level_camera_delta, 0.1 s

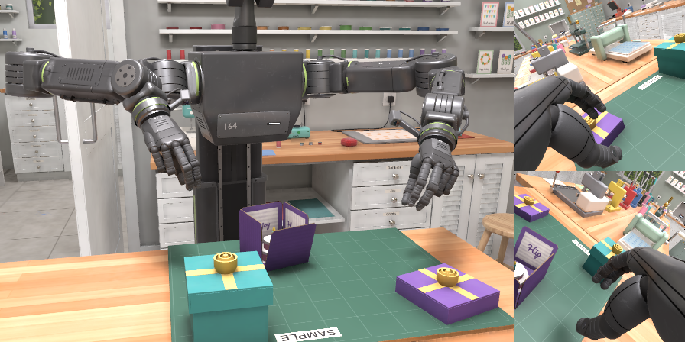R -117 217 768, 25 97 -3, 42 -14 -90, 45, tips 12 10 105, 20 68 106, 6 68 105, -8 33 56, -18 33 50. L 254 246 746, -42 88 -21, 2 25 97, 44, tips 13 -12 104, 20 -68 106, 5 -68 105, -8 -34 55, -18 -33 50. Base. Camera 1271, 0 25 97, 100 0 0

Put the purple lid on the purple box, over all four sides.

R500500500500500500501t500500500i500500500m500500500r500500500l500500500 L510501465502481510501t500501500i500500500m500500500r500500500l500500500 B500500500
